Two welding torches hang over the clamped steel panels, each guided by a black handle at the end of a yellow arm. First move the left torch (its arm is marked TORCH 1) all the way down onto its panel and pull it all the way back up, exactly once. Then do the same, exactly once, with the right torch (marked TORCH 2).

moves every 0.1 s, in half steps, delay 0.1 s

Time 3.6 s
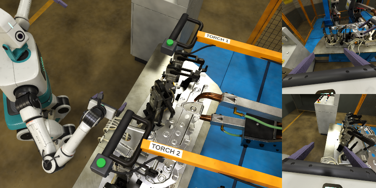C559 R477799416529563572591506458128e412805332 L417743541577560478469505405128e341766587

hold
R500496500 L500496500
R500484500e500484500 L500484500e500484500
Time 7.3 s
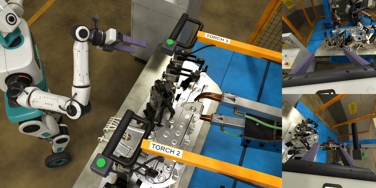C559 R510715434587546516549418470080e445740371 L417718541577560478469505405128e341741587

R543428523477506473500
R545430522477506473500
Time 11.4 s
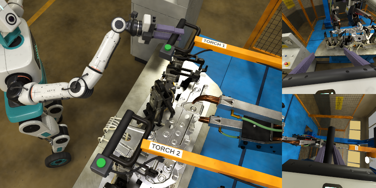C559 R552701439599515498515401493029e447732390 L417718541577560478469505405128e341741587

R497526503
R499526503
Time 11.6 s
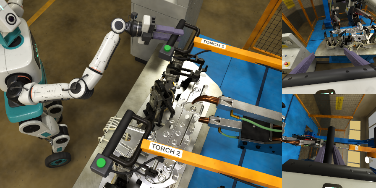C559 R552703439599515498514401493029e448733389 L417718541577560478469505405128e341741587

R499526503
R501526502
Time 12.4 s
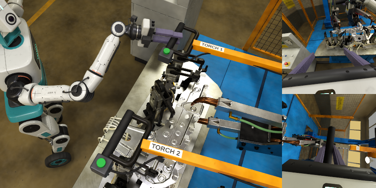C559 R552707439599514498514401493029e448736387 L417717541577560478469505405128e341741587

R501530502
R501528502
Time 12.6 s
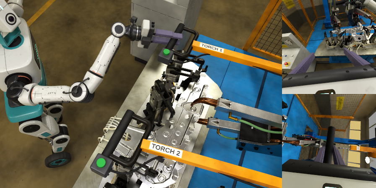C559 R552709439599514498514401493029e448737387 L417717541577560478469505405128e341741587

R501528502
R501528502
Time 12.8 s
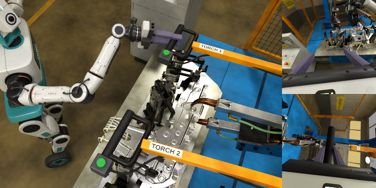C559 R552710439599514498514401493029e449737386 L417718541577560478469505405128e341741587

R501528502
R501528502
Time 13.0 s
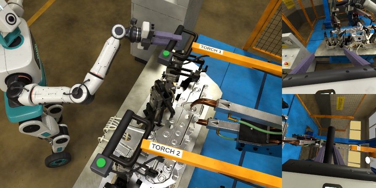C559 R552711439599514498514401493029e449738386 L417717541577560478469505405128e341741587

R501530502
R501530502
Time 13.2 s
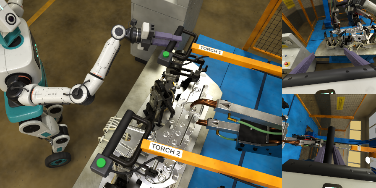C559 R552712439599514498514401493029e449739385 L417717541577560478469505405128e341741587

R501530502
R500530500
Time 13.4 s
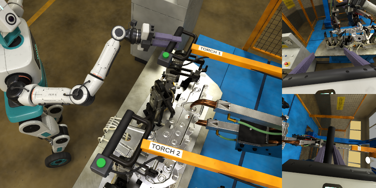C559 R552713439599514498514401493029e449739385 L417717541577560478469505405128e341741587

R500530500
R500536500
R500540500
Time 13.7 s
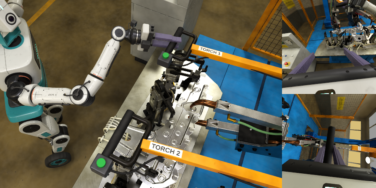C559 R552714439599514498514401493029e449740384 L417717541577560478469505405128e341741587

R502502499500500500500
R502502499499500503500
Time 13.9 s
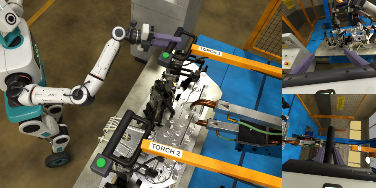C559 R552714439599514498514401493029e449740384 L416718541577560478469505405128e341741587

hold
hold
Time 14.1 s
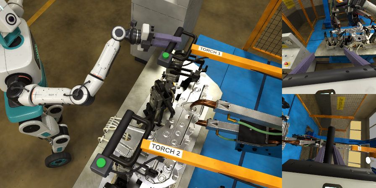C559 R552714439599515498515401493029e449739385 L417718541577560478469505405128e341741587

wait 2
R501496502
R501488502
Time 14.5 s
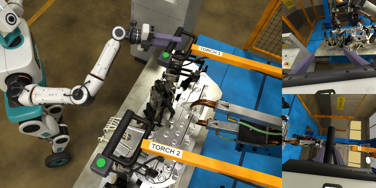C559 R552714439599515498515401493029e449739385 L417717541577560478469505405128e341741587

R501476502
R501462502
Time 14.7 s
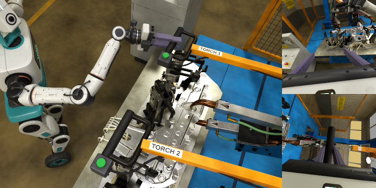C559 R552714439599515498515401493029e449739385 L417717541577560478469505405128e341741587

R501444502
R499430503
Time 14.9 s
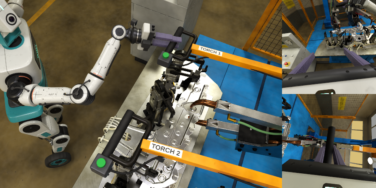C559 R552713439598518499517402492029e449738386 L417717541577560478469505405128e341741587

R497422503
R495422502
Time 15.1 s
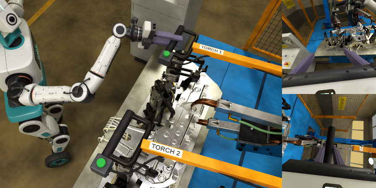C559 R553710439598519499518402492029e448736387 L417717541577560478469505405128e341741587

R491430504
R489440505
